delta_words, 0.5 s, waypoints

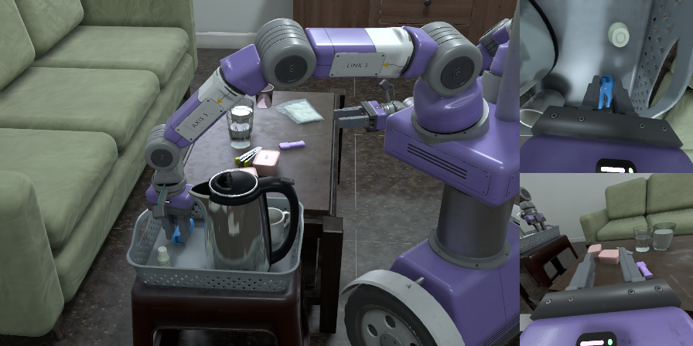R 212 782 1554, -99 0 -16, -16 0 99, 44. L -195 794 1046, 2 100 8, -96 0 29, 25. Camera 922, -1 53 85, 100 2 0

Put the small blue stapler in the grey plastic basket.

R right 0 tipaway 0 L down 9 near 1 tipaway 0 close 6
